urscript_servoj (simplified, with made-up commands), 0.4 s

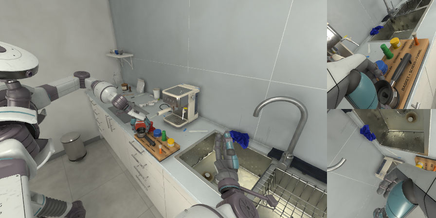R joints 115 91 -111 89 25 54 -117, 682 -590 325, 52 48 70, 47 53 -71, 36, tips 21 30 153, 34 86 155, 9 86 155. L joints 114 42 -105 121 52 -54 59, 630 3 85, 1 0 -100, -82 57 0, 62, tips 22 -15 153, 34 -98 155, 9 -98 154. Torso joints 486. Base. Camera 217 -811 696, 55 71 -45, 77 -63 -5
right: servoj([2.0100, 1.5959, -1.9410, 1.5560, 0.4354, 0.9376, -2.0379])
right: rq_move(178)
right: set_thumb([0.021, 0.030, 0.153])
right: set_index([0.034, 0.086, 0.155])
right: set_middle([0.009, 0.086, 0.155])
left: servoj([1.9956, 0.7286, -1.8396, 2.1187, 0.9048, -0.9389, 1.0280])
left: rq_move(122)
left: set_thumb([0.022, -0.015, 0.153])
left: set_index([0.034, -0.098, 0.155])
left: set_middle([0.009, -0.098, 0.154])
set_torso([0.486])
set_base([0.000, 0.000, 0.0000])

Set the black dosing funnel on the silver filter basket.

left: rq_move(93)
left: set_thumb([0.022, -0.010, 0.153])
left: set_index([0.034, -0.106, 0.155])
left: set_middle([0.009, -0.106, 0.154])
set_base([0.000, 0.000, 0.0003])
